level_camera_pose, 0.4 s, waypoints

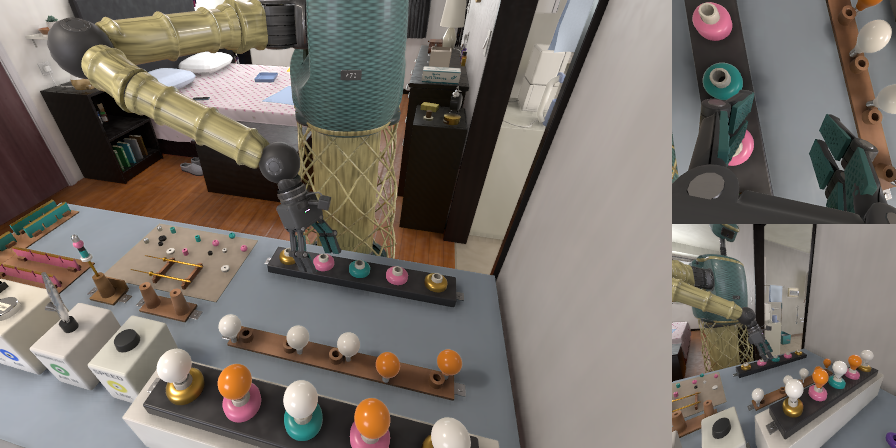R -42 542 584, 34 89 -31, -66 -1 -75, 72. Camera 656, 0 61 79, 100 1 0
R489635396534589469434499425072

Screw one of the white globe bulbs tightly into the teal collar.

R487634385533594490471500404072
